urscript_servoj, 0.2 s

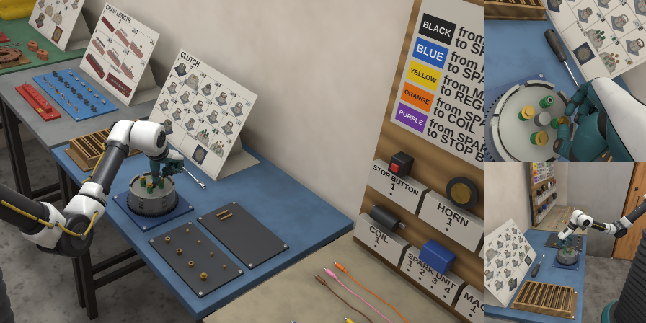R joints 26 17 89 15 -82 3, 550 -348 951, -8 -1 -100, 99 -6 -8, 5, tips 17 32 106, 18 62 108, 6 44 74, -10 41 66, -21 39 59. Torso joints 432. Base. Camera -544 -845 1852, 80 20 -57, 28 -96 7
servoj([0.4489, 0.3032, 1.5561, 0.2581, -1.4363, 0.0450])
rq_move(241)
set_thumb([0.017, 0.032, 0.106])
set_index([0.018, 0.062, 0.108])
set_middle([0.006, 0.044, 0.074])
set_ring([-0.010, 0.041, 0.066])
set_little([-0.021, 0.039, 0.059])
set_torso([0.432])
set_base([0.000, 0.000, 0.0000])

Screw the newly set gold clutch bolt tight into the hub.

servoj([0.5121, 0.4042, 1.4672, 0.6354, -1.4727, -0.4406])
set_index([0.018, 0.061, 0.107])
set_little([-0.022, 0.039, 0.059])
